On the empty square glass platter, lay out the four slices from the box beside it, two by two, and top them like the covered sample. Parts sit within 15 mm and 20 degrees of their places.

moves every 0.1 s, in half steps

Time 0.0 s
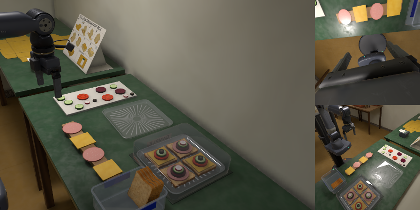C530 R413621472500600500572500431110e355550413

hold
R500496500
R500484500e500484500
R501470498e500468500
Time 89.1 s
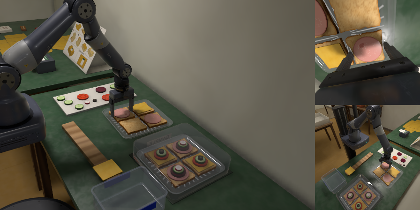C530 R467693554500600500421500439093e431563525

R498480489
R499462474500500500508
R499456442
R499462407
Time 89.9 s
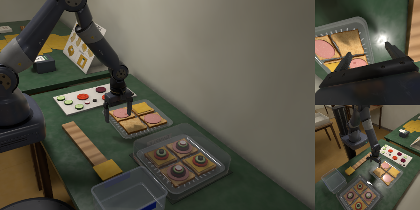C530 R466679521500600500421500439101e429548505

R499472387
R498472389
R497474390
R497478386
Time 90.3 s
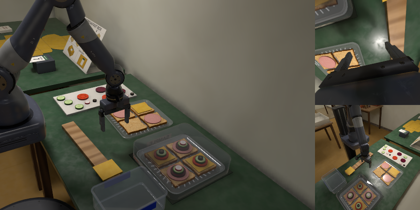C530 R466674497500600500421500439101e427542490

R497488386
R499496387
R499508390
R498522392
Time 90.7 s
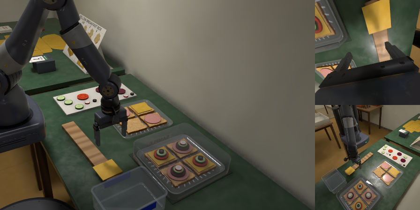C530 R466674473500600500421500439101e426540476

R499538397
R499546407
R499542427
R500530450
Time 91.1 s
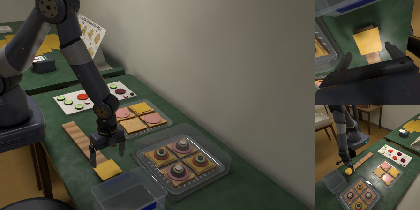C530 R465683455500600500421500439101e432546463

R501516476
hold
R499500502500500500500
hold
hold
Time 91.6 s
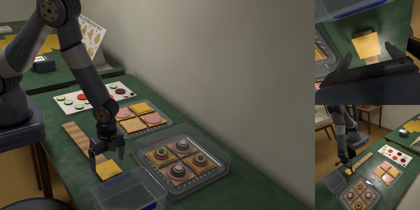C530 R465684453500600500421500438101e433548461

R498498499
hold
R499508502
R498526503
R497538500
R498540499
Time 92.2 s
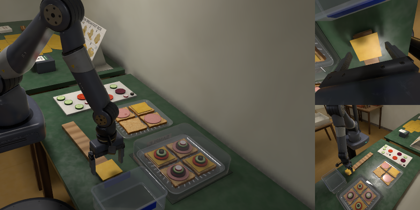C530 R465689453500600500421500438101e436552460

R497530500
R499514502
hold
hold
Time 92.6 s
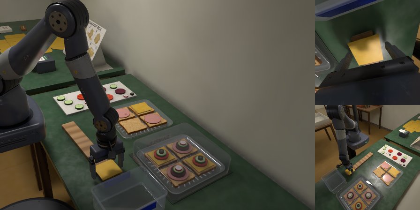C530 R465693453500600500421500438101e439555459

R498500499500500500476
hold
hold
R499498502
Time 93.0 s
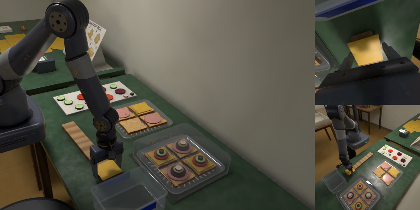C530 R465693453500600500421500438081e439555459

hold
hold
R500502500500500500490
R500504500
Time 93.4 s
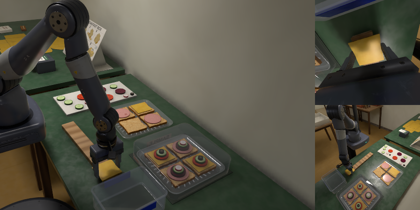C530 R465694453500600500421500438072e439555459

R500504500
hold
R498490499
R498472499
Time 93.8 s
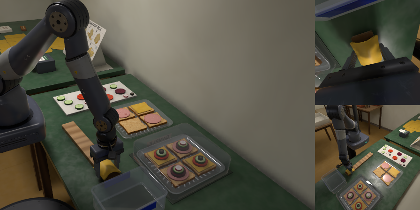C530 R465692453500600500421500438068e439555459

R499460502
R499462502
R497474500
R498488499
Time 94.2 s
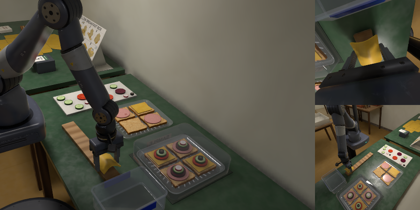C530 R465686453500600500421500438068e434549460

hold
hold
hold
hold
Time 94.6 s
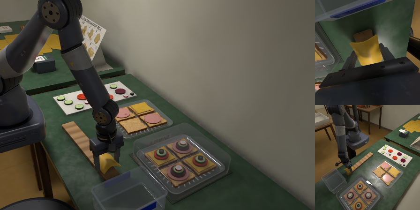C530 R465686453500600500421500438068e434549460

hold
R499500502
hold
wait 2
R501488516
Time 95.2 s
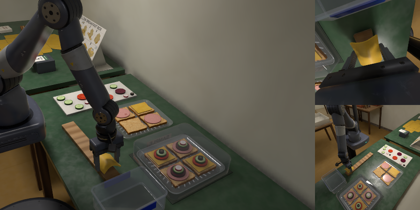C530 R465686453500600500421500438068e434549461

R505474534
R511458556
R515448574500502500500
R517450588500504500500
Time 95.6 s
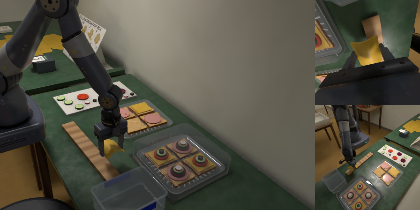C530 R468677466500600500421500439068e430544469

R520460597500504500500
R521476603500504500500
R521490603
R519502602501502498500
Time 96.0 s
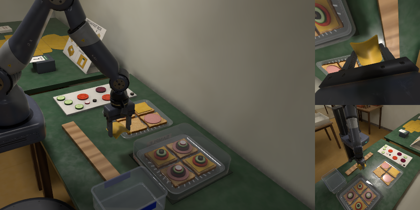C530 R473672489500600499419499441068e428542482

R520512600501504498500
R520524600502504501500
R520534597502504501500
R520540594
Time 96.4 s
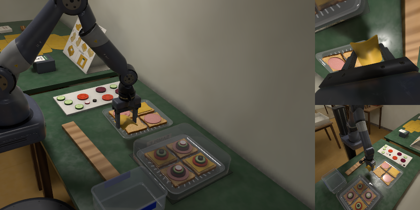C530 R477678510499600499417499444068e433548495

R519540592501502498500
R517538585501504498500
R515536574
R509534554
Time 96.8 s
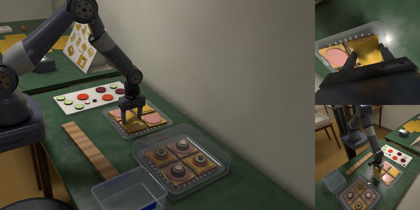C530 R481687528500600499416500445068e438557507

R505530534
R502528517
R501524506500502500524
R500512500
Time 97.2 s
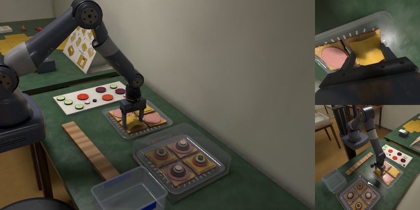C530 R482693531500600499416499446078e440563511

hold
hold
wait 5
R500498497
hold
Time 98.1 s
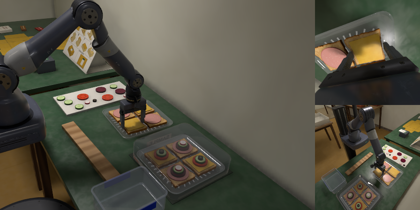C530 R482693531500600499416500446092e441563511

hold
hold
R495482506
R493468520500500500477
R482468551
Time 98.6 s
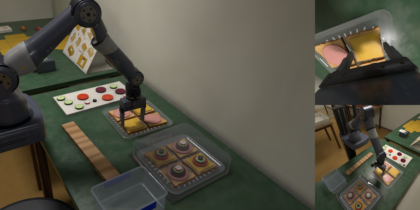C530 R481689533500600499416500446088e439561511

R475478581
R467486598
R468492601
R468496601
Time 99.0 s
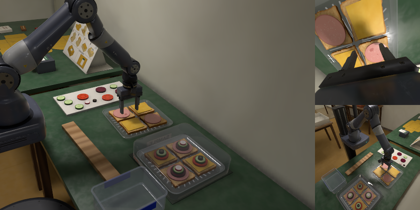C530 R475686553500600499416499446069e433562522

R468498601
R467496602
R469496599
R470496600
